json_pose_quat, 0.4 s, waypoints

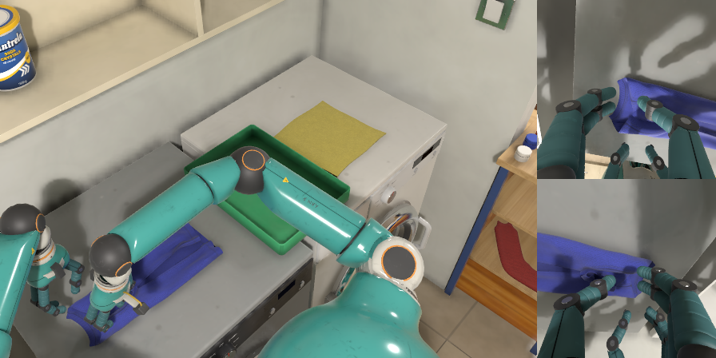R 477 160 73, 24 9 -97, -26 97 3, 29, tips 0 -24 145, 12 22 147, -12 23 147. L 577 208 70, -5 0 -100, 21 -98 -1, 29, tips 0 24 146, 12 -22 147, -12 -23 147. Base. Camera -121 309 1003, 48 -49 -72, -72 -69 -1
{"right": {"position": [0.477, 0.160, 0.073], "rotation": [0.128, -0.127, 0.983, 0.032], "gripper": 0.029, "thumb": [0.000, -0.024, 0.145], "index": [0.012, 0.022, 0.147], "middle": [-0.012, 0.023, 0.147]}, "left": {"position": [0.577, 0.208, 0.070], "rotation": [0.000, -0.994, -0.106, 0.026], "gripper": 0.029, "thumb": [0.000, 0.024, 0.146], "index": [0.012, -0.022, 0.147], "middle": [-0.012, -0.023, 0.147]}, "base": [0.000, 0.000, 0.000]}

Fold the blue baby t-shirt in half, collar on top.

{"right": {"position": [0.478, 0.213, 0.058], "rotation": [0.153, -0.010, 0.987, 0.046]}, "left": {"position": [0.578, 0.217, 0.057], "rotation": [-0.001, -1.000, -0.013, 0.025]}}
